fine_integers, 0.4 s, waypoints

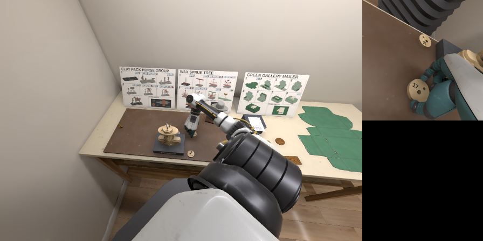R 305 -432 30, -1 0 -100, -39 92 0, 24, tips 15 20 125, 15 74 126, 6 44 71, -9 40 63, -21 39 57. Base. Head -45 50. Camera 45 -60 694, 45 -45 -77, -71 -71 0
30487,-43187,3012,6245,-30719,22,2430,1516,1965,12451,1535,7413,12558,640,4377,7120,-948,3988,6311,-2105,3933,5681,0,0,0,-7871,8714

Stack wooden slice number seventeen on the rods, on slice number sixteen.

32042,-42502,6727,3427,-31154,1,986,1514,3149,12259,1586,6093,12354,644,4383,6618,-943,3994,5839,-2061,3957,5353,-3,7,5,-7857,8716
